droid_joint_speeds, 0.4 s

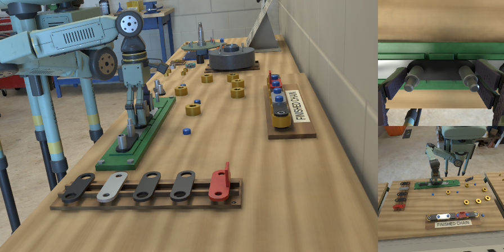R joints 112 103 -71 128 -69 97 13, 472 -252 39, 0 0 -100, 10 -99 1, 103. Torso joints 581. Base. Camera 888 -1264 380, -26 91 -33, 97 24 -9

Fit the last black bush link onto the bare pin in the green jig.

[0.00, 0.02, 0.03, -0.02, 0.03, 0.02, 0.00, 0.10, 0.000, 0.000, 0.000, 0.000]
